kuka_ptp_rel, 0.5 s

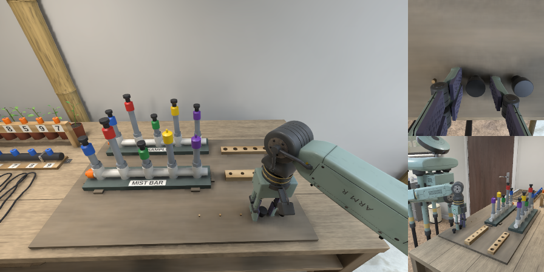R joints 98 99 -71 133 -71 97 -144, 511 -166 35, 0 0 -100, 3 -100 0, 39. Torso joints 597. Base. Head 0 35. Camera 244 0 483, 82 0 -58, 0 -100 0

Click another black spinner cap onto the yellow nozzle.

PTP_REL {A1 -0.05, A2 0.01, A3 -0.03, A4 -0.04, A5 -0.01, A6 0.01, A7 0.01}
GRIP(11.7)
